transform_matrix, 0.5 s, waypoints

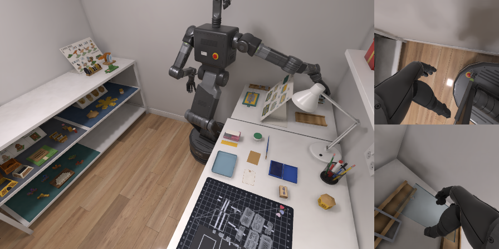R 333 -738 864, -11 0 -99, 24 -97 -3, 81, tips 16 0 124, 23 95 125, 7 95 125, -10 41 61, -21 40 55. L 69 298 689, -29 -45 -85, -34 -78 53, 96, tips 15 12 123, 21 -106 124, 4 -106 125, -13 -107 122, -28 -104 102. Base. Camera -1214 -748 1710, 55 50 -67, 63 -77 -6
right matrix: 0.965 0.238 -0.109 0.333 0.240 -0.971 0.002 -0.738 -0.105 -0.028 -0.994 0.864; gripper: 0.081; thumb: 0.016 0.000 0.124; index: 0.023 0.095 0.125; middle: 0.007 0.095 0.125; ring: -0.010 0.041 0.061; little: -0.021 0.040 0.055
left matrix: 0.894 -0.339 -0.294 0.069 -0.442 -0.778 -0.446 0.298 -0.077 0.528 -0.845 0.689; gripper: 0.096; thumb: 0.015 0.012 0.123; index: 0.021 -0.106 0.124; middle: 0.004 -0.106 0.125; ring: -0.013 -0.107 0.122; little: -0.028 -0.104 0.102
base: 0.000 0.000 0.000

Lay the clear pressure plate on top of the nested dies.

right matrix: 0.969 0.189 -0.160 0.347 0.197 -0.980 0.034 -0.668 -0.151 -0.064 -0.986 0.945; gripper: 0.066; thumb: 0.016 0.005 0.125; index: 0.023 0.094 0.125; middle: 0.006 0.092 0.125; ring: -0.010 0.040 0.061; little: -0.021 0.040 0.056
left matrix: 0.894 -0.340 -0.293 0.068 -0.442 -0.778 -0.447 0.298 -0.076 0.529 -0.846 0.689
